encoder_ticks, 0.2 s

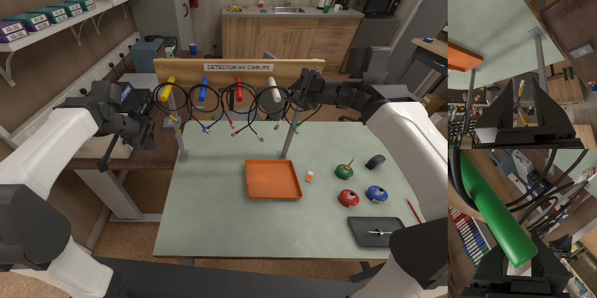R joints 8 13 67 32 47 -65, 557 -145 1219, 58 77 -27, -64 23 -73, 30. L joints -7 5 87 53 67 -27, 458 299 1057, 57 -32 -75, 48 88 -2, 30. Head 5 46. Camera 34 7 1508, 69 6 -72, 9 -100 0
2134,2197,2808,2407,2579,1313,30,1972,2104,3037,2651,2812,1737,30,2105,2571

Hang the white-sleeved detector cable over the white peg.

2134,2134,2854,2408,2580,1313,38,1972,2104,3037,2651,2812,1737,30,2105,2571
